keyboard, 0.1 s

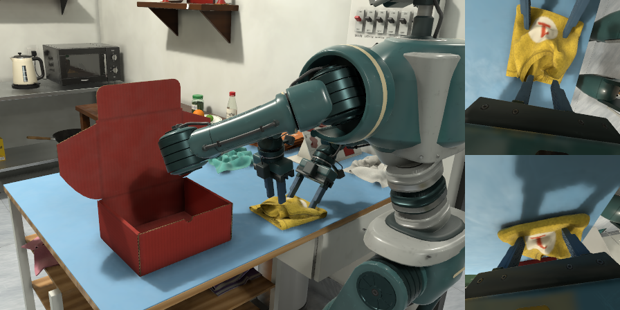R 218 544 1143, -46 81 -36, 62 1 -78, 75. L 134 493 1066, 16 98 13, 59 1 -81, 36. Base. Camera 570, 1 33 94, 100 -3 0

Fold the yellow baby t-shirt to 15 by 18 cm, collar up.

L> d2 f3 w2
